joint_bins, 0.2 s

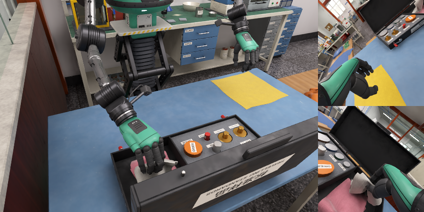R joints 46 15 -15 47 50 -34 -34, 720 -235 97, 35 11 -93, 88 30 37, 0, tips 15 41 123, 16 57 126, 3 54 125, -12 49 122, -27 50 109. L joints 13 76 -29 126 39 -56 51, 430 285 145, 2 0 -100, -100 3 -2, 39, tips 14 -20 124, 22 -75 126, 4 -74 125, -12 -74 122, -28 -76 109. Torso joints 341. Base. Camera 1025 -368 546, -72 33 -61, 41 91 1

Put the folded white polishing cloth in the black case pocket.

120 130 128 137 127 126 130 0 128 128 128 128 128 128 128 128 128 128 128 128 128 128 128 128 128 128 128 128 128 128 106 128 128 128 128 128 128 128 128 128 128 128 128 128 128 128 128 128 128 128
